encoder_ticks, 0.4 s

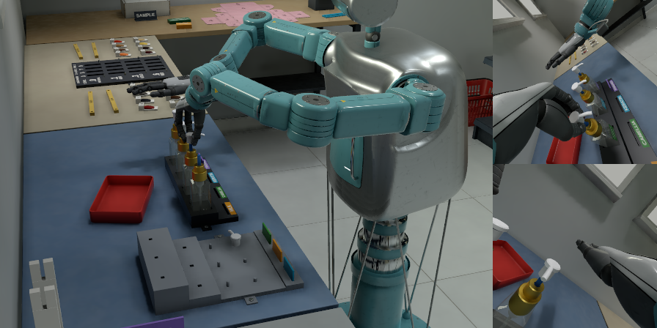R joints 109 67 -108 125 16 -55 93, 586 -269 164, 53 6 -84, 85 -5 53, 30, tips 56 104 75, 26 143 97, 4 153 102. L joints 106 19 -87 80 101 -56 -9, 552 -33 181, 1 -5 -100, -35 94 -5, 13, tips 14 -33 124, 24 -59 125, 6 -61 124. Torso joints 260. Base. Camera 861 1461 839, -26 -86 -43, -96 29 0
3283,2809,818,3466,2227,1425,3101,30,56,104,75,26,143,97,4,153,102,3249,2262,1056,2964,3197,1410,1947,13,14,-33,124,24,-59,125,6,-61,124,260,0,0,2048

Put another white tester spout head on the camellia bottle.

3284,2809,819,3467,2228,1424,3101,30,57,103,75,26,143,97,5,153,102,3258,2260,1064,2959,3204,1396,1947,31,15,-24,124,24,-70,125,6,-70,125,261,0,0,2048
